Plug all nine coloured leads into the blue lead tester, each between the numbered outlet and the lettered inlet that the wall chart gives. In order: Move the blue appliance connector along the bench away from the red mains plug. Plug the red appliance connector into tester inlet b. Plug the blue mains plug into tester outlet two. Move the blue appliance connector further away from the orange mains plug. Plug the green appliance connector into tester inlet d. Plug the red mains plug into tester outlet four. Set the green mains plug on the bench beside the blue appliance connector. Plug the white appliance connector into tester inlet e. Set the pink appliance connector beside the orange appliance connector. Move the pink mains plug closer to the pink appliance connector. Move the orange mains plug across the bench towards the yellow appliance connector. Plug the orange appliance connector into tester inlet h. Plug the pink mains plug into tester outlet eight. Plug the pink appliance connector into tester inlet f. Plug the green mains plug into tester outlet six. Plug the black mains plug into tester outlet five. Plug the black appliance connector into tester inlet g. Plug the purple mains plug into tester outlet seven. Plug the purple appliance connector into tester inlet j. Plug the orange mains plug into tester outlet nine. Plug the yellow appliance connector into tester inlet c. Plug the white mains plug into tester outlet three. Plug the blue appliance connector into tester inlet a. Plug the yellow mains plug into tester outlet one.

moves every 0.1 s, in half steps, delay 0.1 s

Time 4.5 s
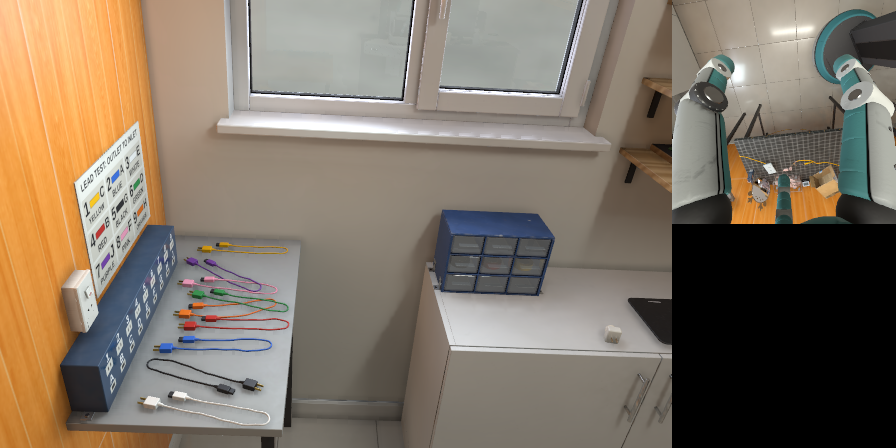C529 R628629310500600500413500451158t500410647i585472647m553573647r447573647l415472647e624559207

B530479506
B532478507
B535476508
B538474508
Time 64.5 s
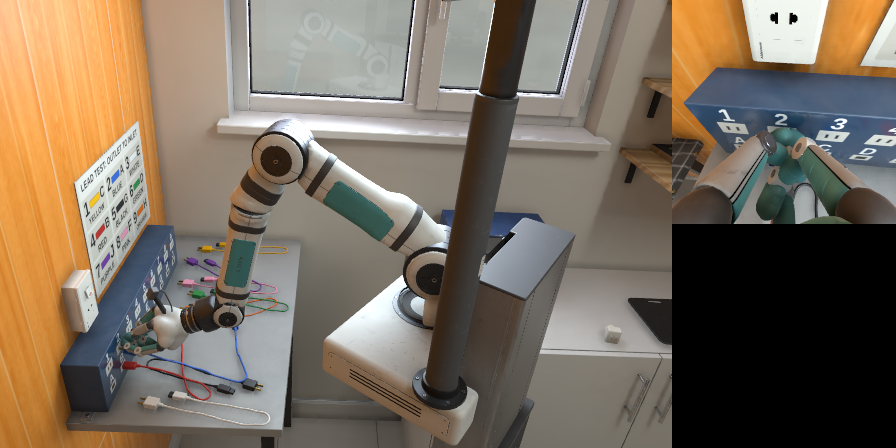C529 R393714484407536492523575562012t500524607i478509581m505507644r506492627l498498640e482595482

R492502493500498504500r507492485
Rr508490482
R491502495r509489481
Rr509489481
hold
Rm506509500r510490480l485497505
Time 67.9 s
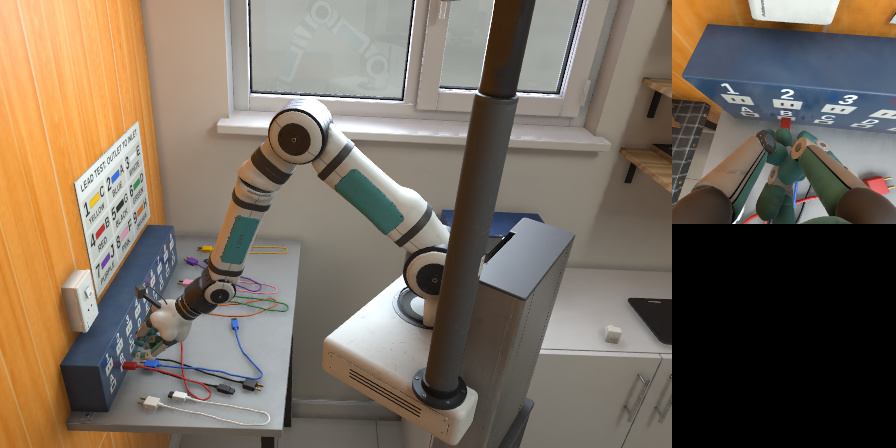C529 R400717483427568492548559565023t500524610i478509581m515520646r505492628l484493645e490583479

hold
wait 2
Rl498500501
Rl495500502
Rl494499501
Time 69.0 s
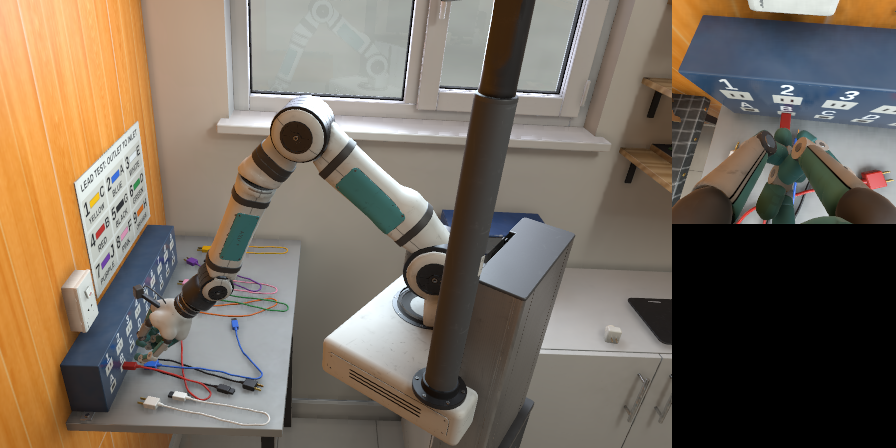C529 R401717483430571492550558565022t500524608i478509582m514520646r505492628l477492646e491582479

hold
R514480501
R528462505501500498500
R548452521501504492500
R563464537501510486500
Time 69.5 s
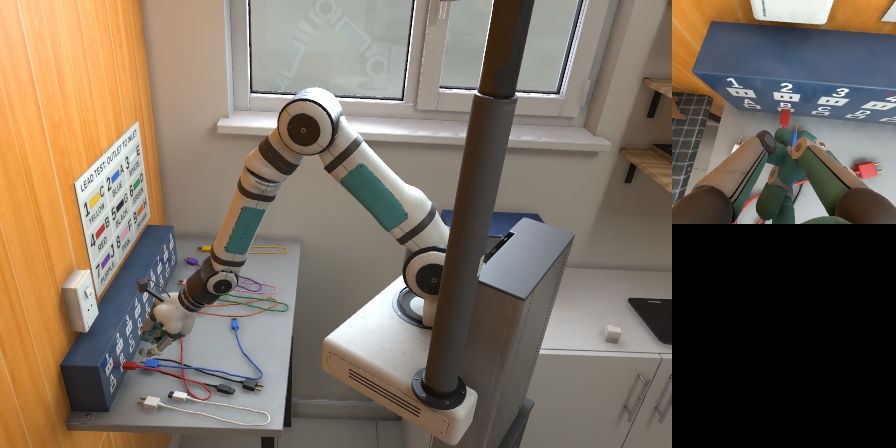C529 R405712484431572493551557565022t500524609i478509581m514520646r505492628l477492646e495578479

R553514535503512482500
R532564528503512482500
R509572514501510487500
R499550504500506494500
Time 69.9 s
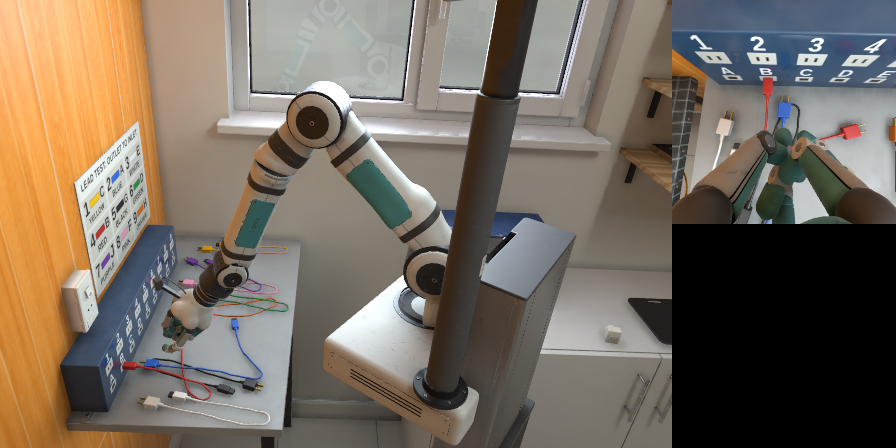C529 R414718491440580499564548560022t500524608i478509582m514520646r504492628l477492646e498576480

R498524499
hold
hold
hold
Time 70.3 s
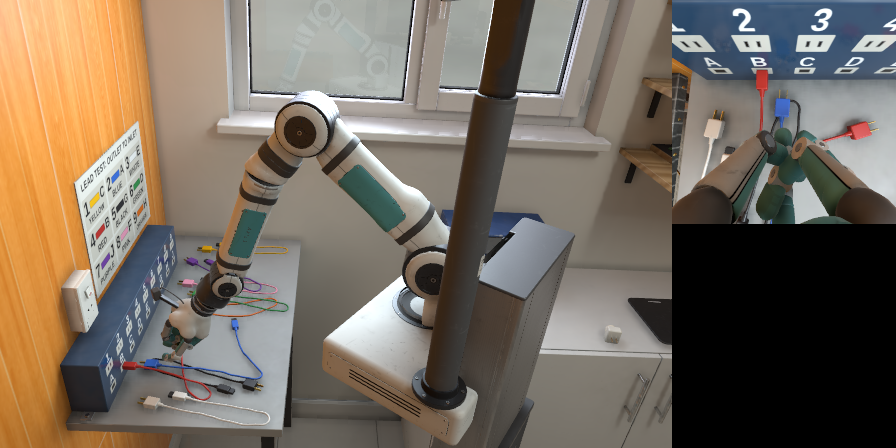C529 R413723491441581500565547559022t500524609i478509581m514520646r505492628l477492646e493580481

R487504499
R470512499499502497500
R460520497499508497500
R456526498501510498500
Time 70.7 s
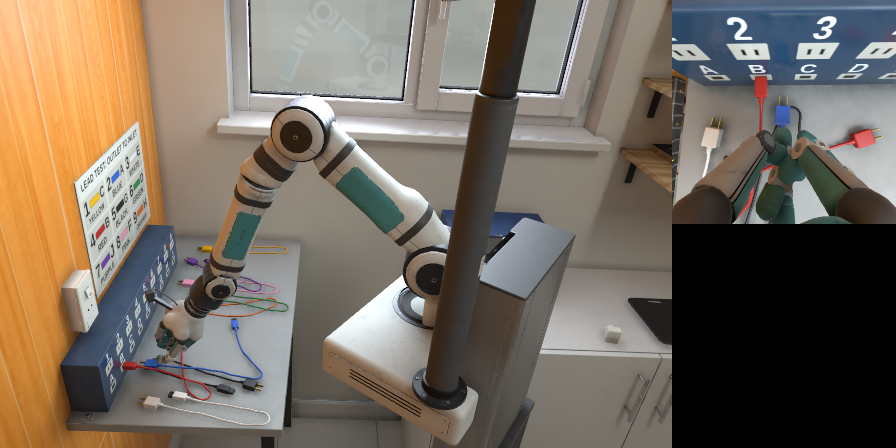C529 R409725491442582501567547558022t500524609i478509581m514520646r505492628l477492646e491582481

R467530498501506498500
R483532500500504500500
R496526500
R500518500
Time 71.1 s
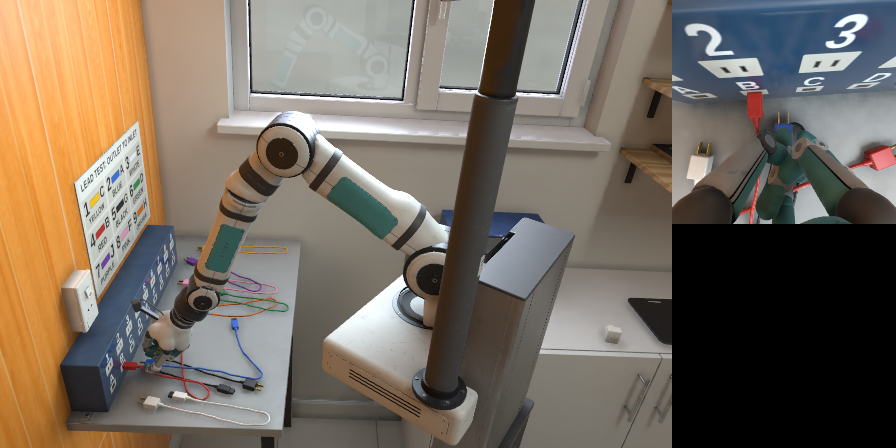C529 R402732491443582503570546554022t500524609i478509582m514520646r505492628l479491646e485590480

R502510501
hold
hold
hold
Rm494491500l510507499
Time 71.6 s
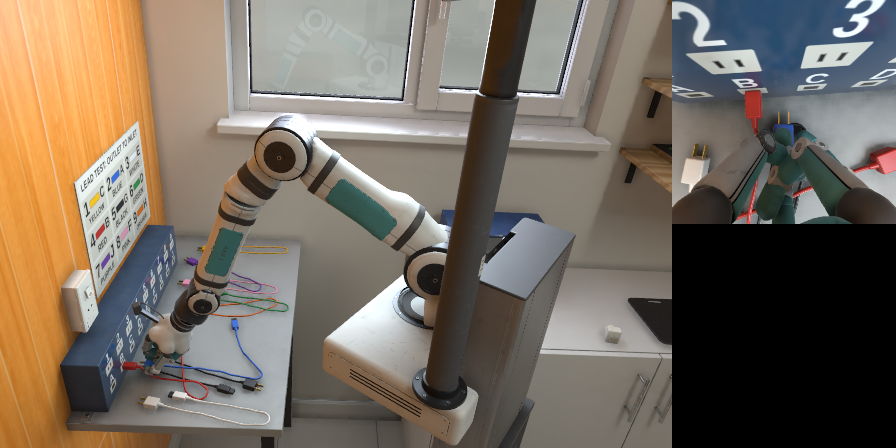C529 R402734491443582503570546554022t500524609i478509581m514520646r505492628l481491645e484592480

Rm488483490l517509491
Rm487483488l518508489
Rm486484487l519510486
Rm485486489l518511487
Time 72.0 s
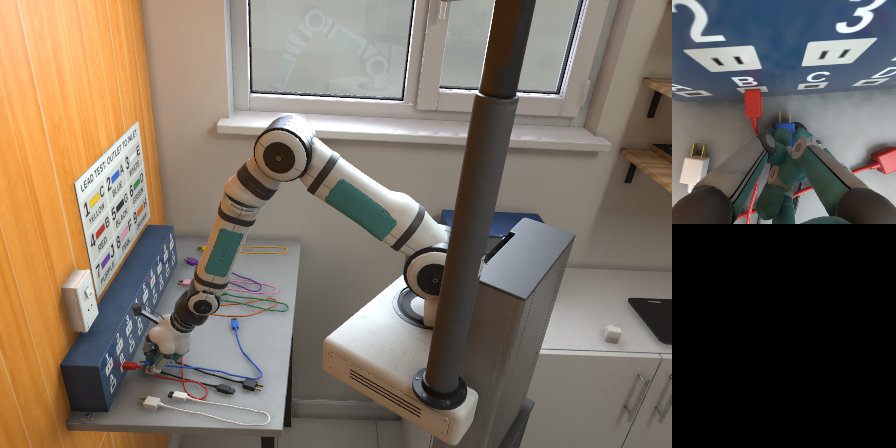C529 R402734491443582503570546555018t500524609i478509582m513513645r505492628l486492644e484592480

Rm485487490
hold
hold
hold
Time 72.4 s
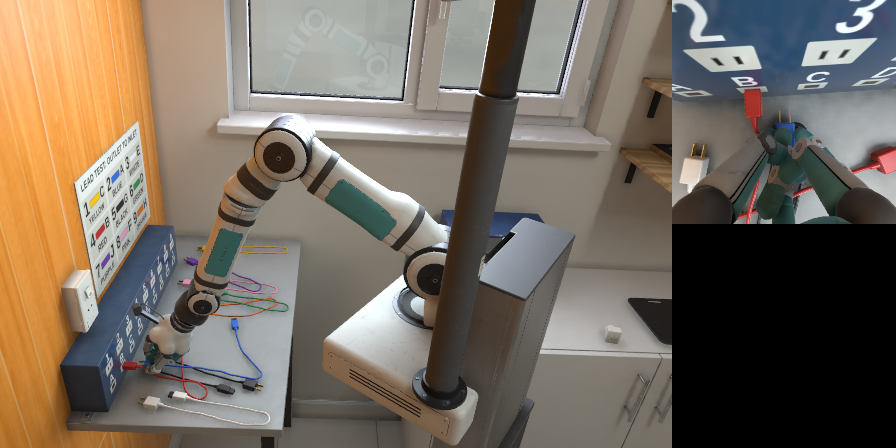C529 R402734491443582503570546555018t500524608i478510582m513513646r504493629l486493644e484592480

R516486502
R533474502498500499500
R538470502494500498500
R533472502490500494500
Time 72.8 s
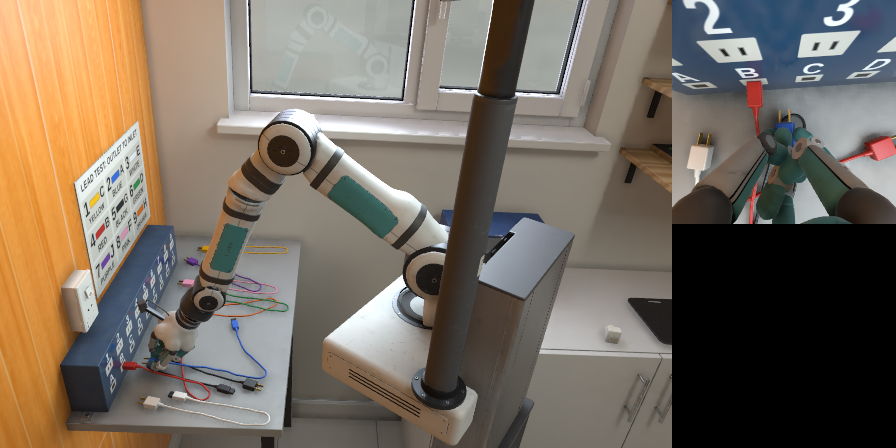C529 R407731491444583502570546554018t500524608i478510582m513512646r504492629l487494644e486589480

R528474500488500491500
R526476499491500490500
R522476498495500490500
R518474498497500490500
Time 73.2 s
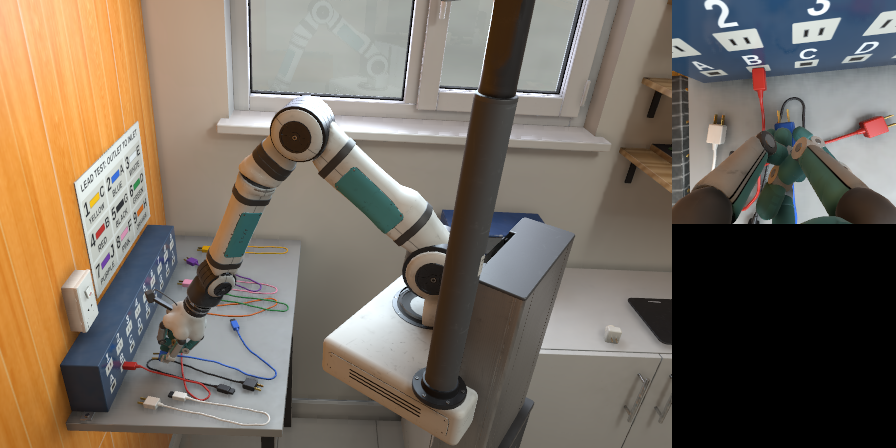C529 R412726491449586497573546551018t500524608i478509582m514511645r504492629l486494644e491583482

R512474496501500492500
R506474496505500493500
R501476492505500493500
R499476491506498496500
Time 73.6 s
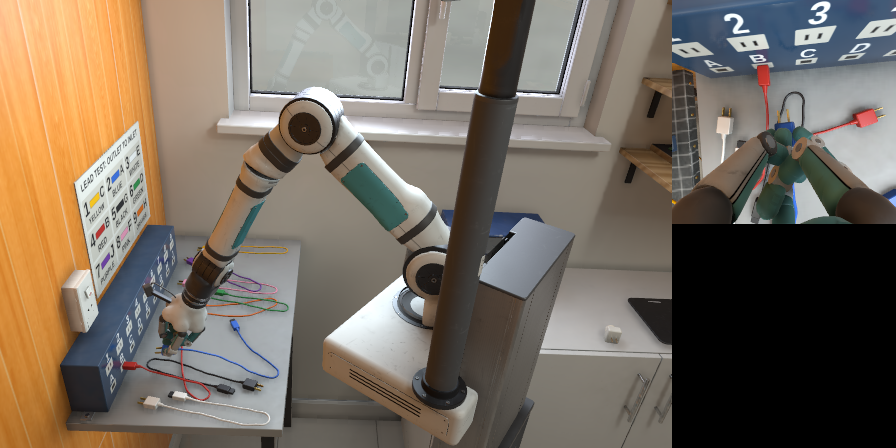C529 R414720490454589498576540551018t500524608i478510582m514511645r504492629l486495644e495578480

R498478489507498498500
R496480488508498501500
R495480485510498502500
R495480485509498504500
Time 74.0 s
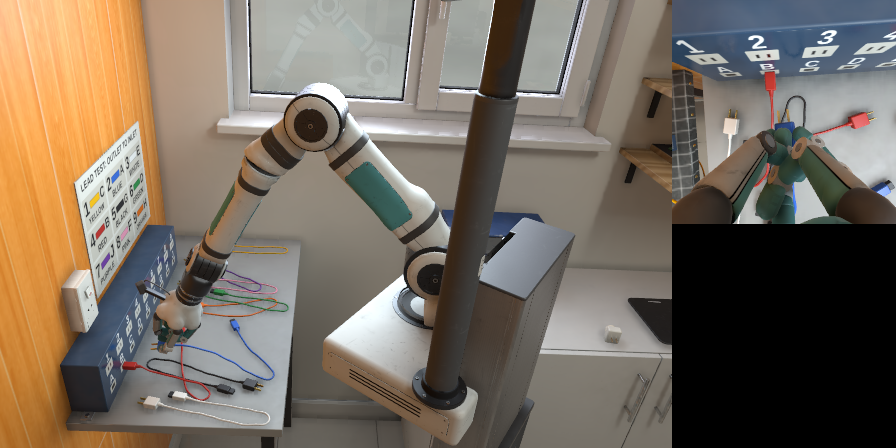C529 R412716487454589503575537555018t500524608i478509582m514511645r504492629l486495644e497576477

R493478484507498505500
R493480484505498504500
R497486490503500503500
R501494496501500503500
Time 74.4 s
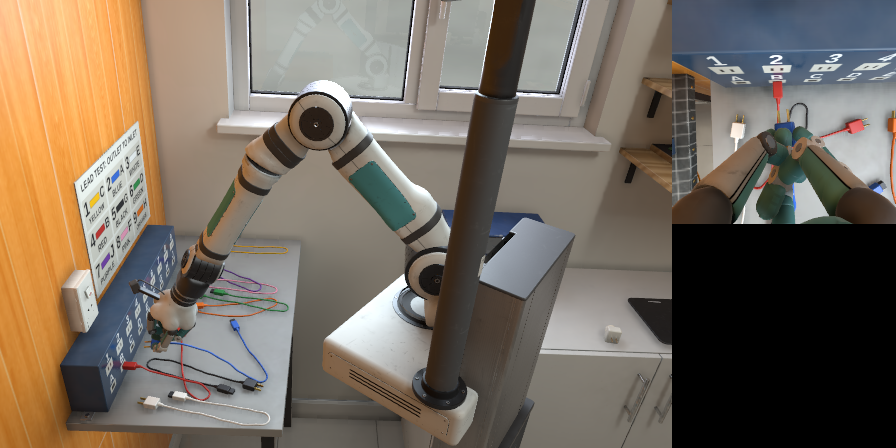C529 R410712484451587507573536558018t500524608i478510582m514511645r504492629l486495644e499574473

hold
R502498501
hold
hold
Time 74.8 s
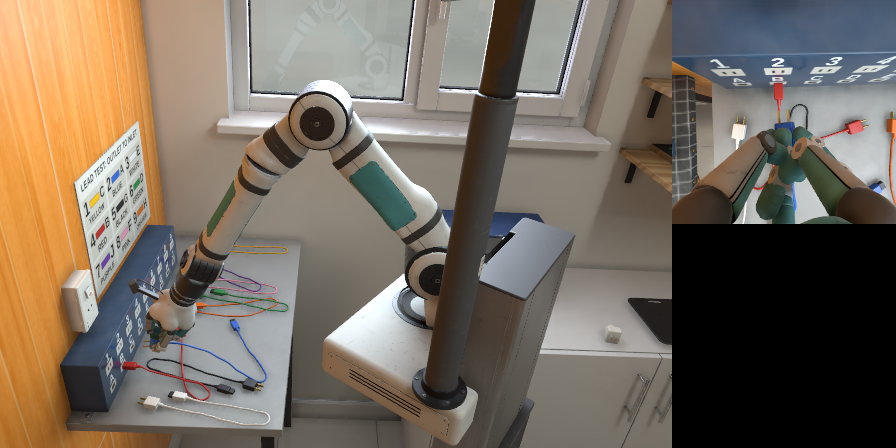C529 R410712484451587507573536558018t500524608i478509582m514511645r504492629l486495644e499573473

hold
hold
hold
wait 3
R502498501501500503500
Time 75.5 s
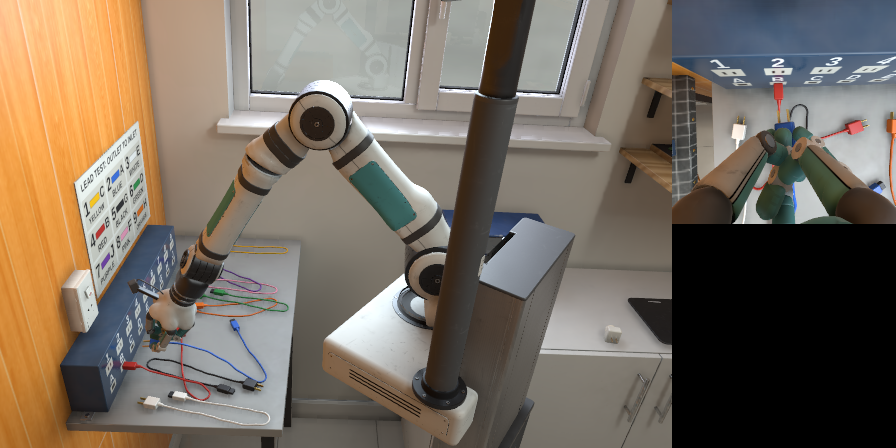C529 R410712484451587507573536558018t500524609i478509582m514511645r505492628l486495644e499573473

R499498497502500505500
R494498493502500507500
R487504495498498510500e489510500
R482514497496498509500
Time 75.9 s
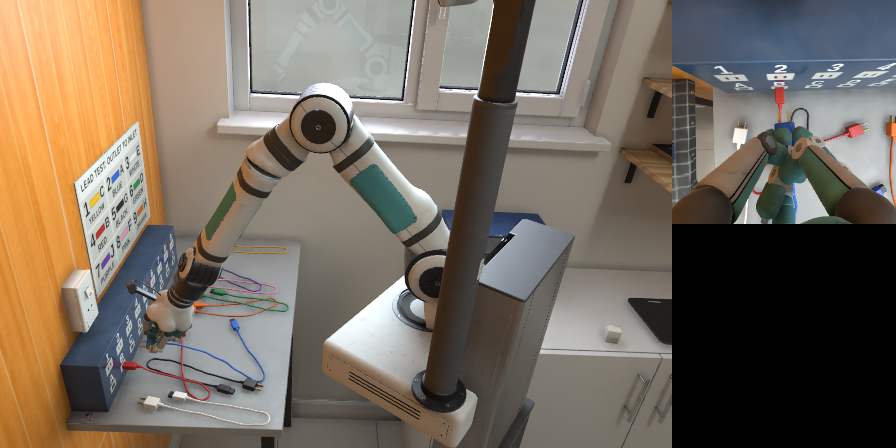C529 R408711483449586508572537558018t500524608i478509582m514511645r504493629l486495644e499574472

R474524496495498509500
R475538492
R478526491
hold
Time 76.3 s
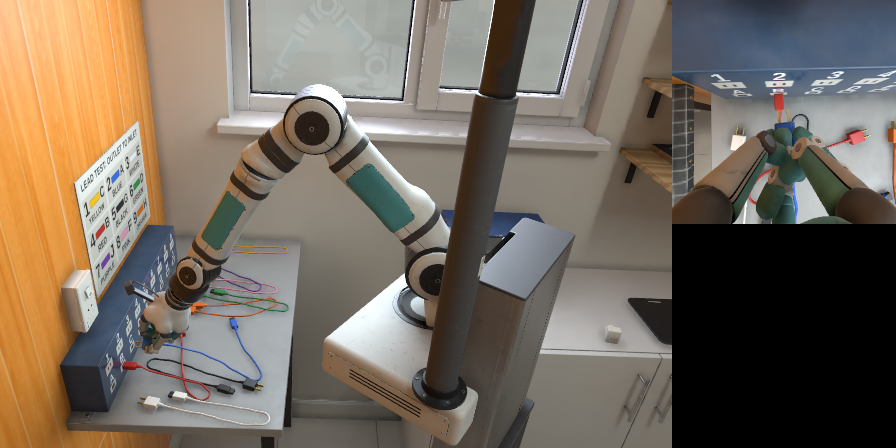C529 R405713483447584507571540558018t500524609i478509582m514511645r505492628l486495644e497575472

hold
R502498501499500502500
hold
R504498501
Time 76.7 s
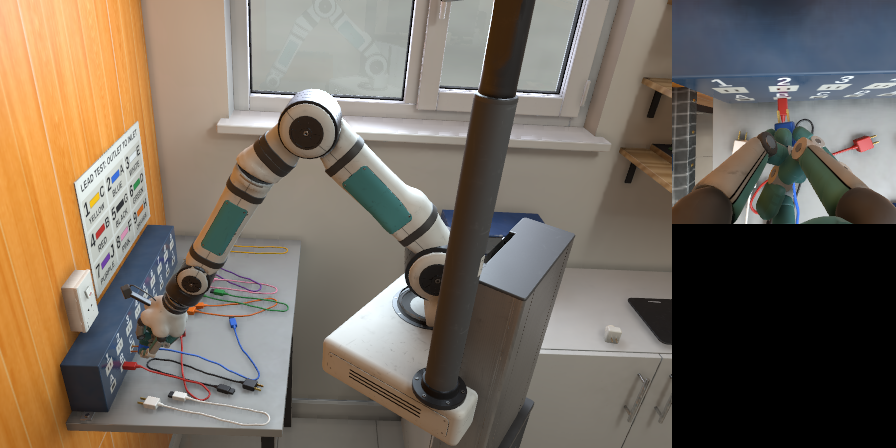C529 R404715482445584506570542558018t500524608i478509582m514511645r504493629l486495644e495577473

R504496501
R512484502
R522470504
R522476521500504496500
R515496540500508489500
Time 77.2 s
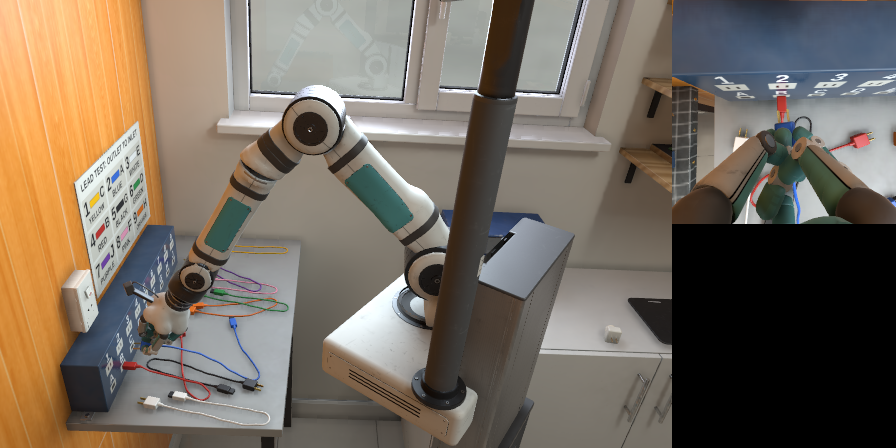C529 R406712483445584506570542558018t500524609i478509582m514511645r504492628l486495644e497575473

R507508542501506487500
R504506529497504490500
R502502518495502496500
R504500517494502498500
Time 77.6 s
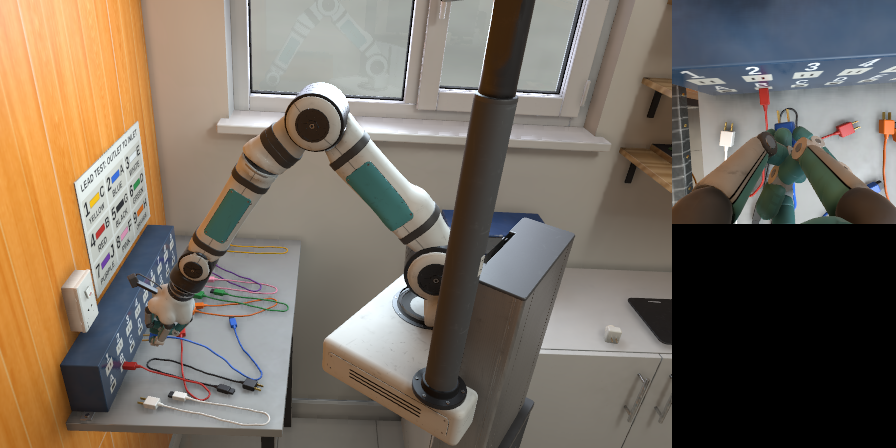C529 R407712490452588508576536554018t500524608i478509582m514511645r504493629l486495644e497575476

R504502519494502498500
R504504519493502497500
R504508529489502496500
R504514540484504496500
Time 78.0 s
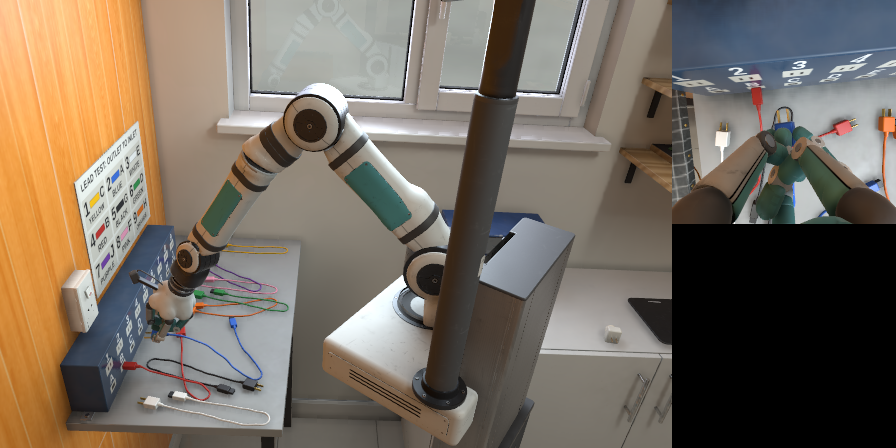C529 R408713494455589505578537551018t500524609i478509582m514511645r504492628l486495644e497576478

R504520540479504498500
R503526536478504502500
R504534529476504506500
R503542525477502510500
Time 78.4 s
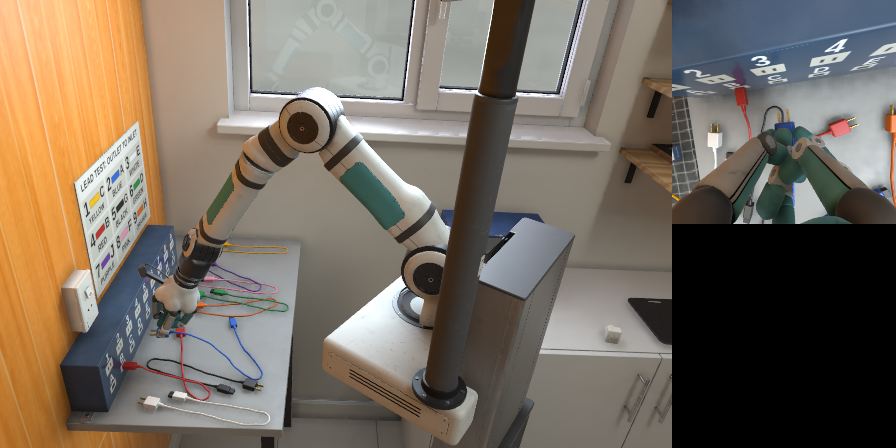C529 R408718502456590493580542543018t500524608i478509582m514511645r504493629l486495644e494581487

R504548519481502510500
R503548514486502509500
R503540508
R504528501
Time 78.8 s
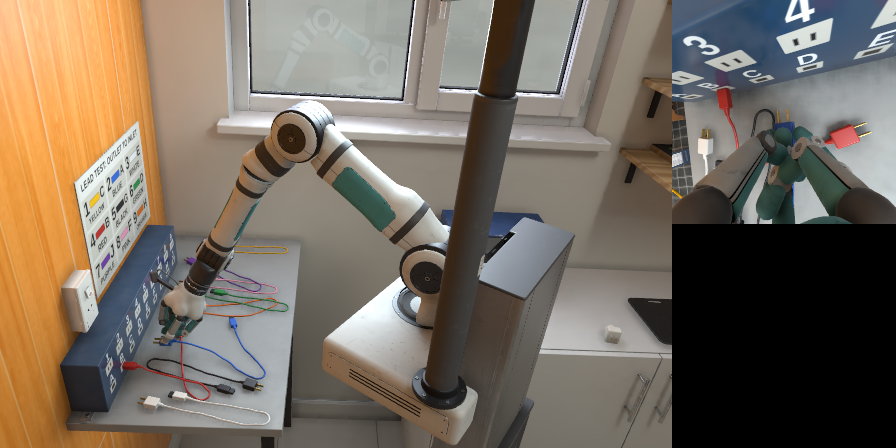C529 R408729506450585481577553535018t500524609i478509582m514511645r504492628l486495644e490590495

R503518499
R502512501
hold
hold
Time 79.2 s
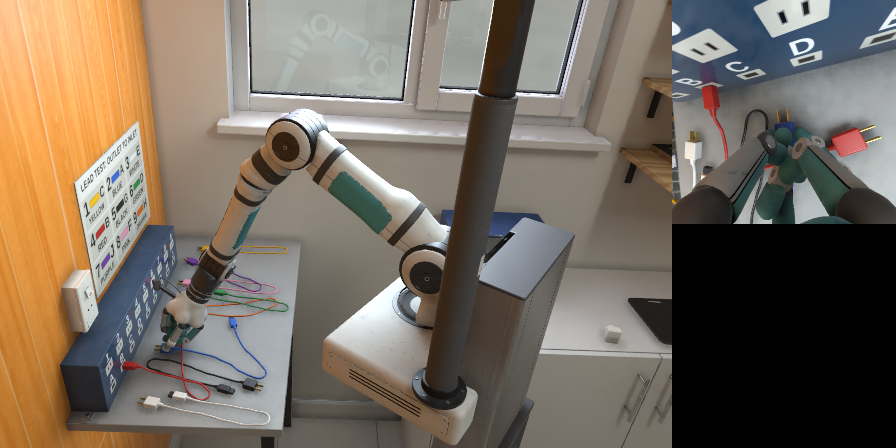C529 R408734506449584481577554534017t500524608i478509582m514511645r504493629l486495644e488594497

hold
R504498500
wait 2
Rm493496495l508504493
Rm506509499l490497499
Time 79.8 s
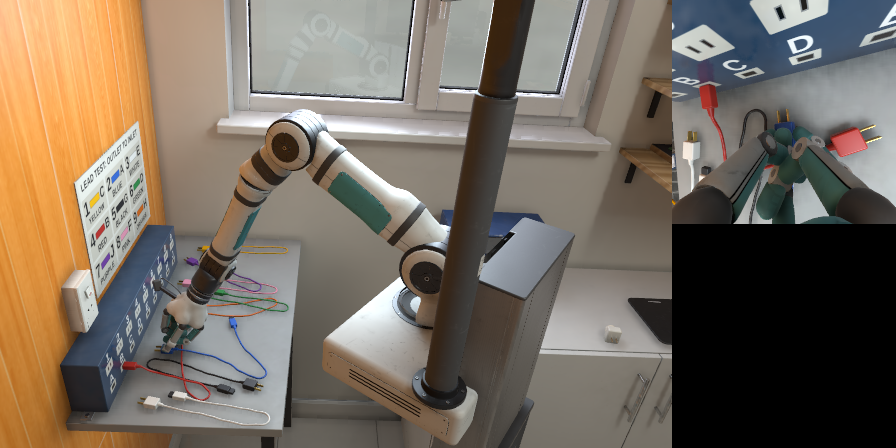C529 R408734506449584481577554534017t500524608i478509582m514511645r504493629l486495644e488594497

hold
Rm507508499l490496499
Rm504508501l488496501
Rm500505502r504496494l493498503
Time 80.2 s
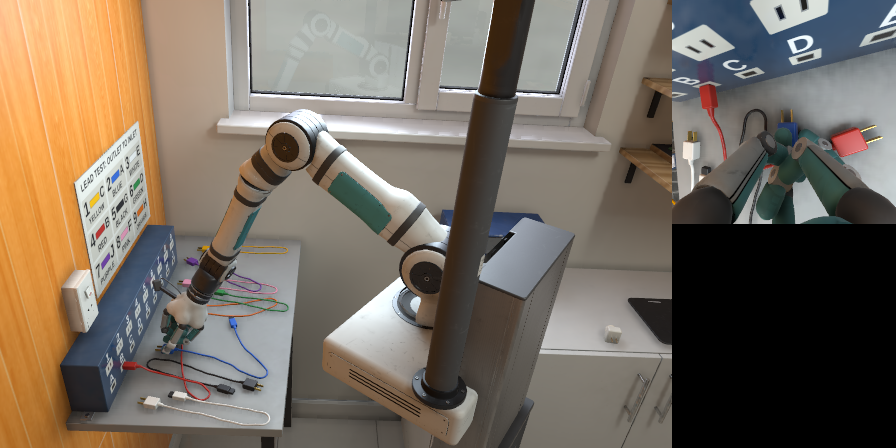C529 R408734506449584481577554534023t500524609i478509582m519518644r504492629l478492642e488594497

Rm498503503l497500504
Rl501501503
Rm497500501
Rm496501501
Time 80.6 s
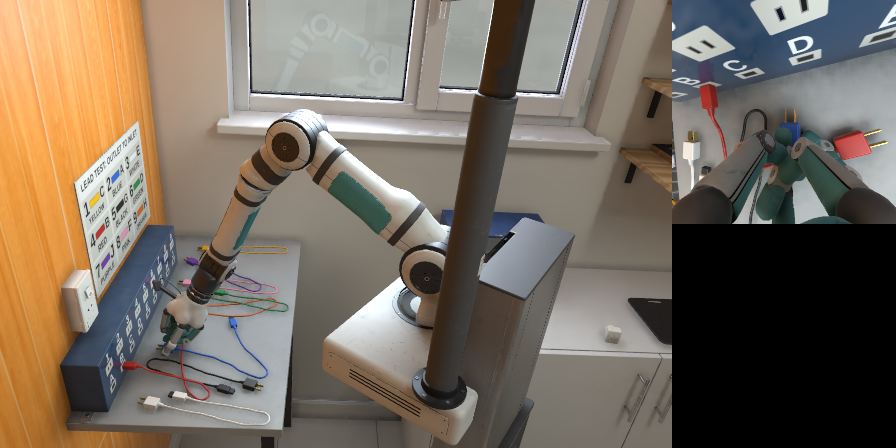C529 R408734506449584481577554534025t500524610i478509581m519522646r505492628l471490646e488594497

Rm495502501
Rm496504501
Rm497505501
Rm500506501
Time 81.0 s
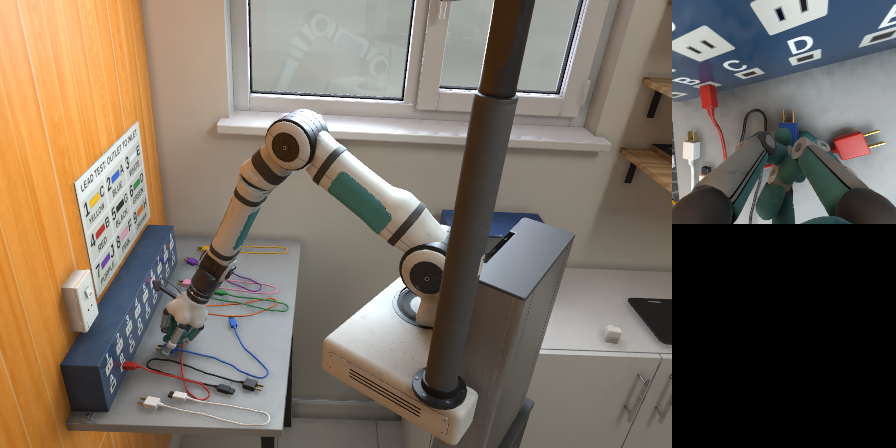C529 R408734506449584481577554534023t500524608i478509582m515522647r504492629l473491646e488594497

R503492499m503507501
R503484499m506507501
R506470500509496504500m506504501
R510458502522492504500m501498500
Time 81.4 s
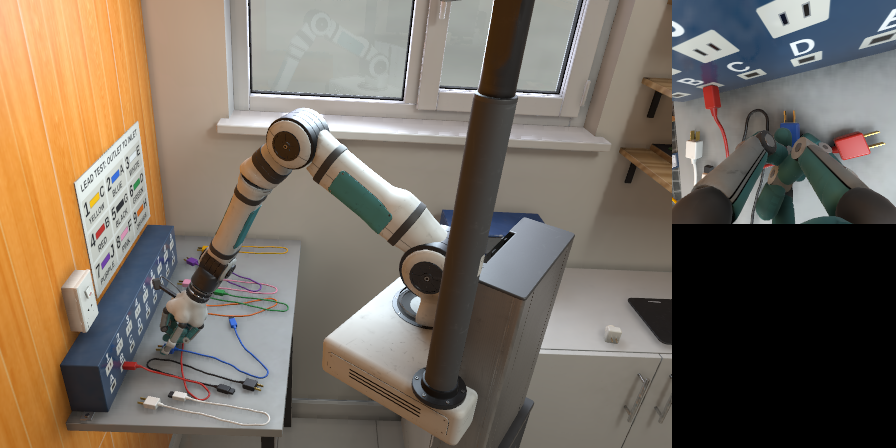C529 R408733506450584481577554535027t500524609i478509581m517527647r504492628l473491646e488593496

R520460499528488506500m498495499
R531470497528488506500
R536478497526490506500
R533482498524490505500
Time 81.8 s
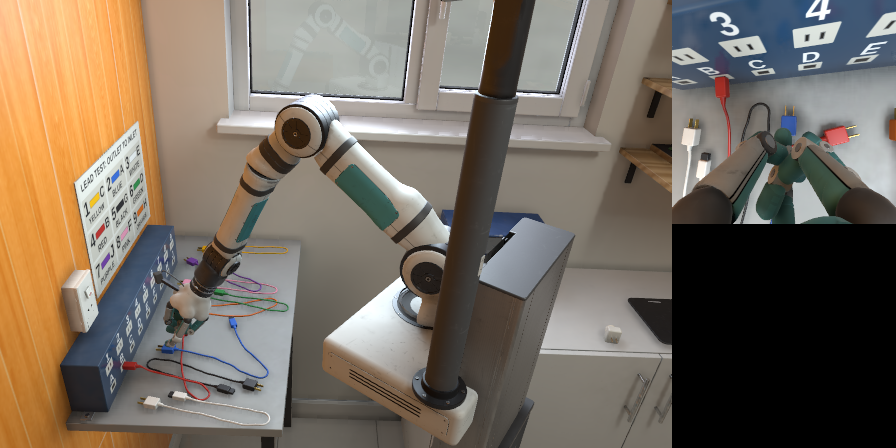C529 R412725506447585493572549550026t500524608i478509582m518524647r504492629l473491646e493584491

R524488499516492504500
hold
R504496501
hold
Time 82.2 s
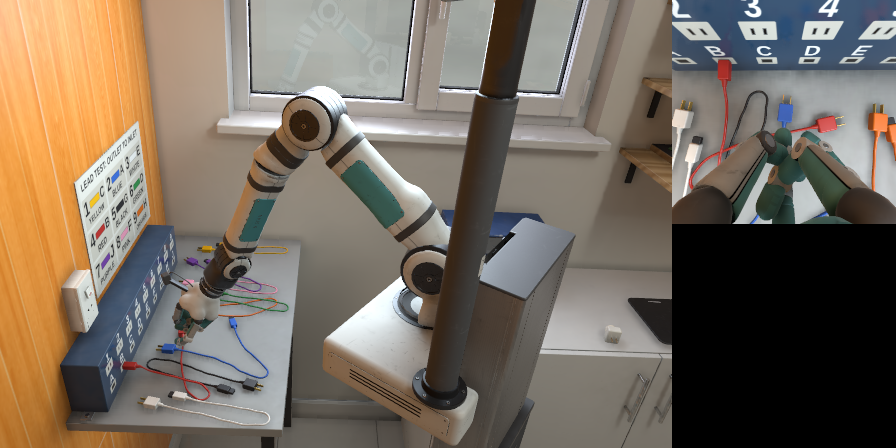C529 R417723506445584500567545559025t500524609i478509581m517524647r504492629l473491646e496580489

hold
hold
Re503502499
Re508506497
Re511508494
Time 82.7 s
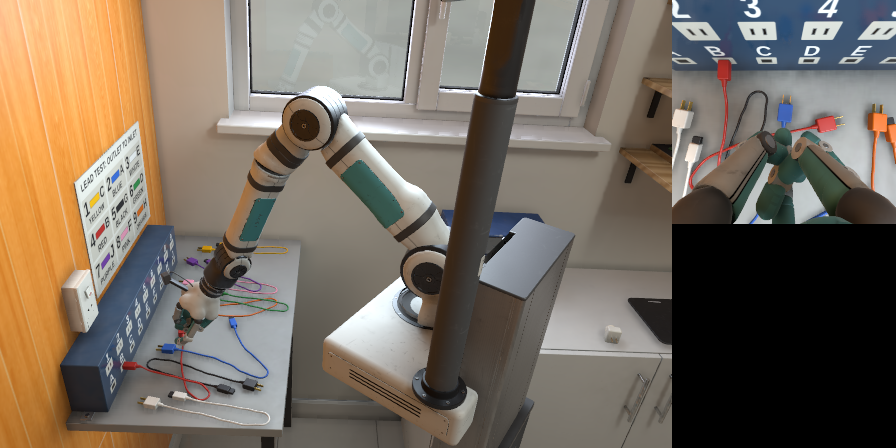C529 R417723506445584500567544559025t500524608i478509582m517524647r504492629l473491646e496580489

Re516508493
Re518510492
R503496499e520512493
Re523514492
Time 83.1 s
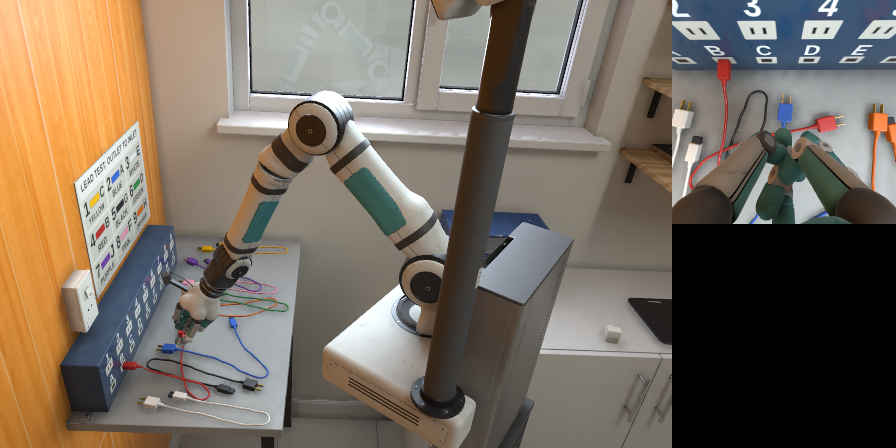C529 R417723506445584500567544559025t500524609i478509581m517524647r504492629l473491646e499582488

Re523516492
Re523518492
Re525518490
Re525520490
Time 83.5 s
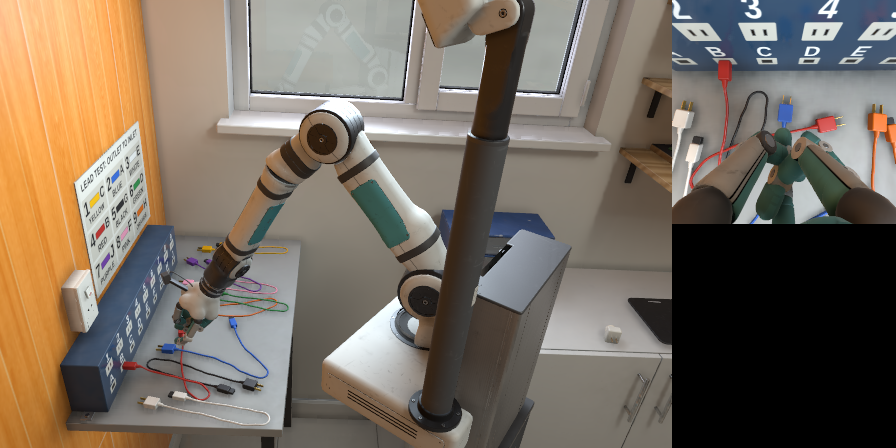C529 R417722506445584500567545559025t500524608i478509582m517524647r504492629l473491646e505585486

Re525522490
Re524522492
Re520520493
R504500501e517518494
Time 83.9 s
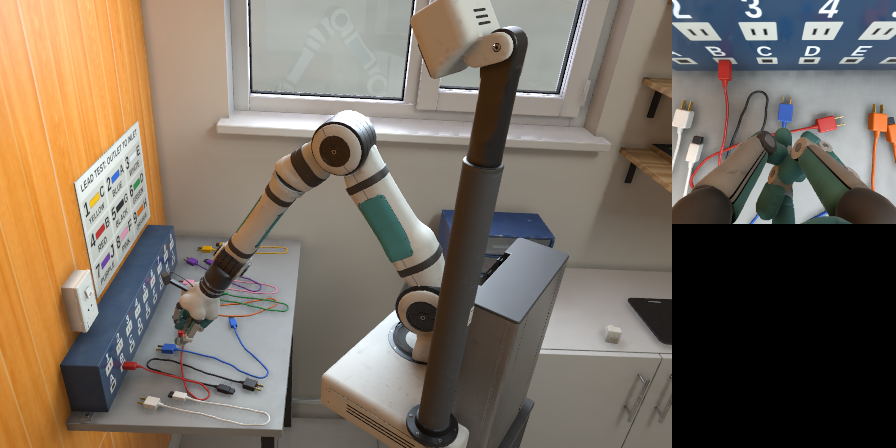C529 R417722506445584500567545559025t500524609i478509581m517524647r504492629l473491646e510590483

Re515516495
Re510514495
hold
Re503506499
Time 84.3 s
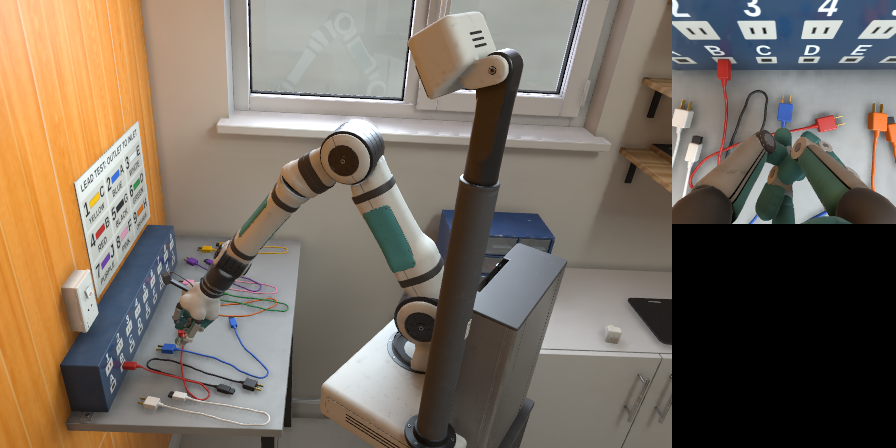C529 R417723506445584500567544559025t500523609i478509581m517524647r504492628l473491646e514593482

hold
hold
hold
hold
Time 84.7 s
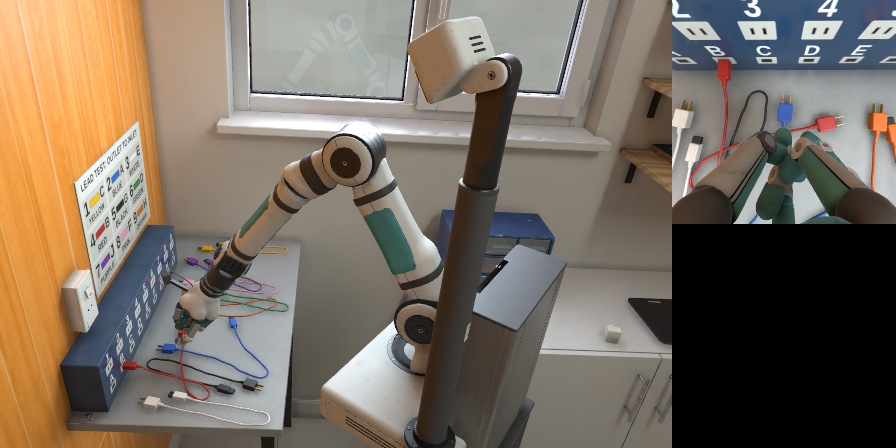C529 R417723506445584500567545559025t500524609i478509581m517524647r504492629l473491646e515594482

Rm497496500l504502500
hold
hold
hold
Rl501500500
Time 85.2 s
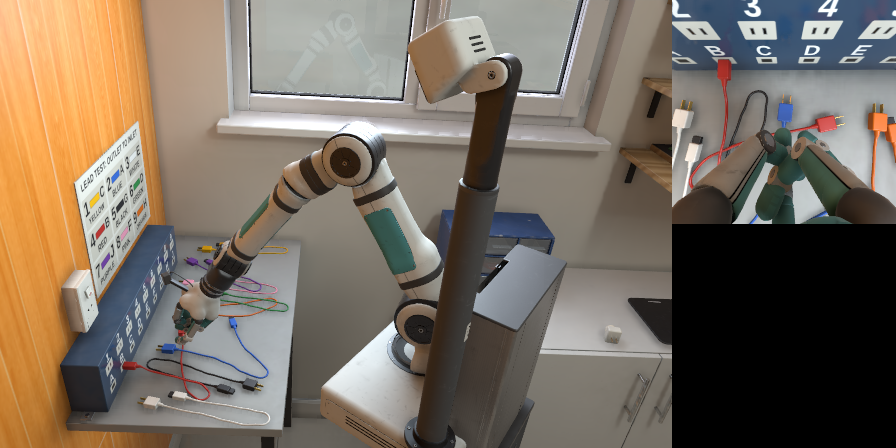C529 R417723506445584500567545559022t500524609i478509581m514520647r504492628l476493646e515594482

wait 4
R491508501500504500500
R477518500500508500500
R468530500501512498500
R465536501501516498500
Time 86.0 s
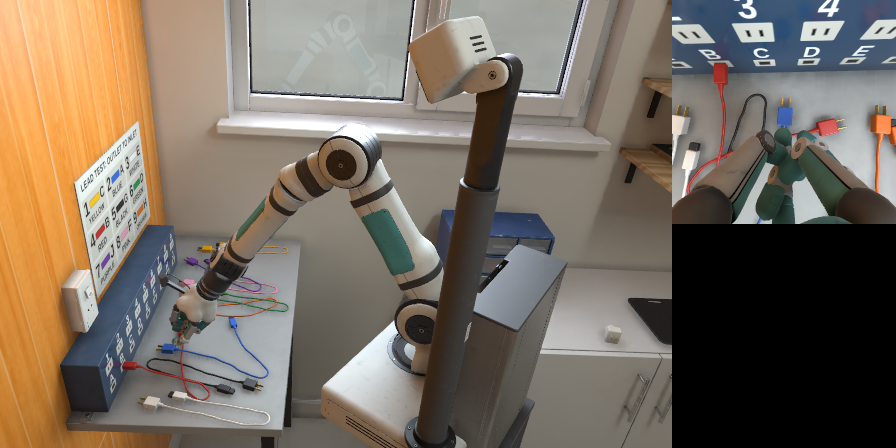C529 R414725506445584501569544557022t500524610i478509581m514520647r504492628l477493646e512596482

R476536501500512500500
R490532503499506502500
R497522501
R502514501
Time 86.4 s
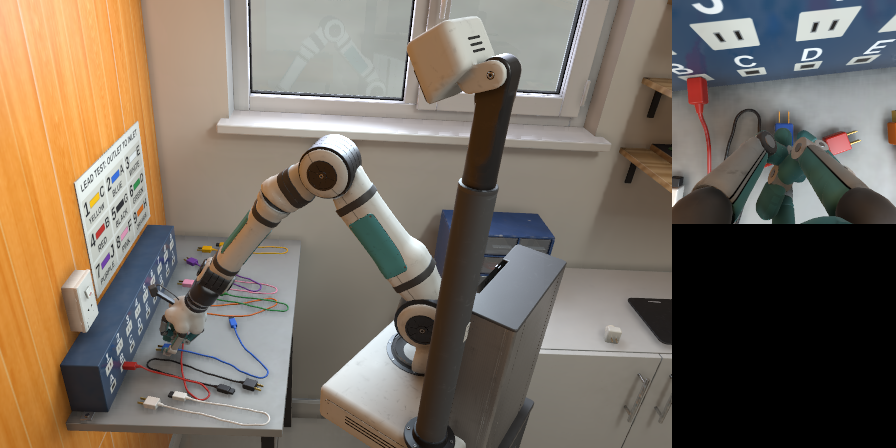C529 R408733506446584506574544551022t500524608i478509582m514520647r504492629l477493646e503601483

hold
hold
R502498501
hold
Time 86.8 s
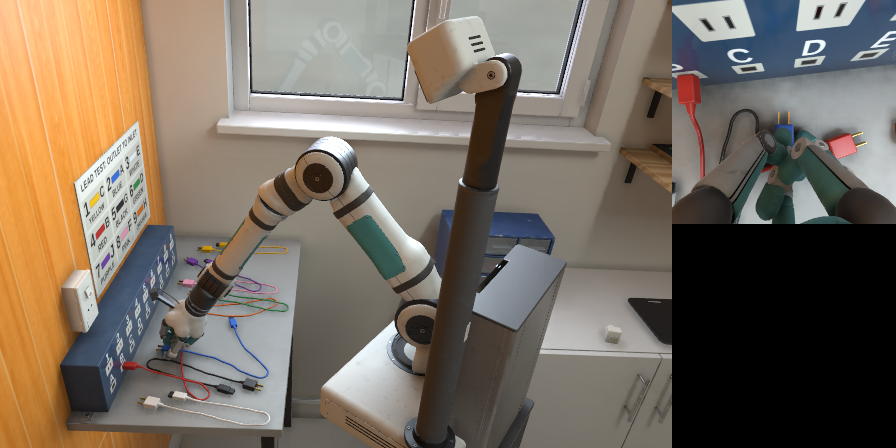C529 R408735506446584506574544551022t500524610i478509581m514520647r504492628l477493646e502602483

Rm494492500l510503500
Rm489485493l517505493
Rm487482488l521507488
Rm487483487l520508487
Rl519511487
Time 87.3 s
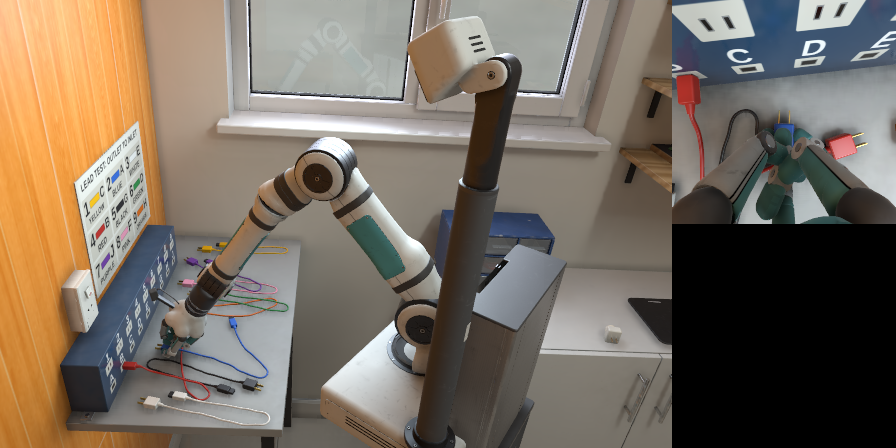C529 R408735506446584506574544551017t500524608i478509582m512513646r504492629l484492645e502603484

Rm485486488l518513487
hold
hold
Rm484487488l518511487
